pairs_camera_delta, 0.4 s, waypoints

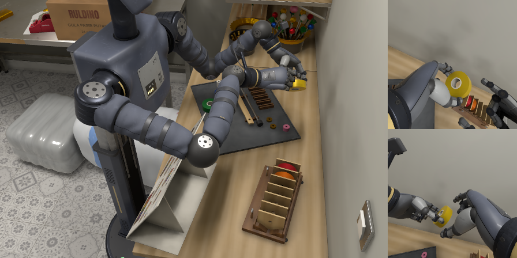R 321 -169 1323, 56 16 81, 83 -17 -54, 60, tips 15 -4 124, 15 98 125, 6 43 74, -10 40 66, -22 39 59. L 360 -170 1381, 5 97 -23, -90 -5 -44, 69, tips 15 -6 124, 24 -91 126, 6 -88 125, -10 -42 56, -22 -42 51. Base. Camera 1170, -4 -72 -69

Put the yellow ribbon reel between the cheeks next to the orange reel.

R: position x=+7 y=+1 z=+3 rotation rx=+2.2 ry=+0.3 rz=+1.4 grip=-1 thumb thumb_x=+0 thumb_y=+0 thumb_z=+0 index index_x=+0 index_y=+0 index_z=+0 middle middle_x=+0 middle_y=+0 middle_z=+0 ring ring_x=+0 ring_y=+0 ring_z=+0 little little_x=+0 little_y=+0 little_z=+0 | L: position x=+0 y=+0 z=+0 rotation rx=+0.1 ry=+0.1 rz=-0.1 grip=-15 thumb thumb_x=+2 thumb_y=-14 thumb_z=+0 index index_x=-1 index_y=+10 index_z=+1 middle middle_x=+0 middle_y=+4 middle_z=+0 ring ring_x=+0 ring_y=+0 ring_z=+0 little little_x=+0 little_y=+0 little_z=+0
